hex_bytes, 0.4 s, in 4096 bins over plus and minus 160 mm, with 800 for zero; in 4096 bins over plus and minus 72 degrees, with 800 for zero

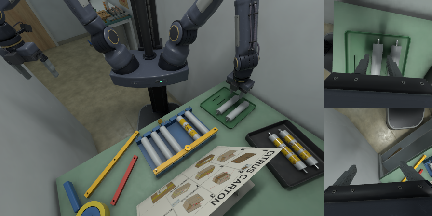R -522 325 473, 0 100 0, 100 0 -1, 110. L 334 578 533, 16 98 13, 61 0 -79, 44. Base. Camera 1454, -7 78 63, 100 9 0

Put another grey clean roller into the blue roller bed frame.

8008008008008008000007F67FE8458008008009A4800800800
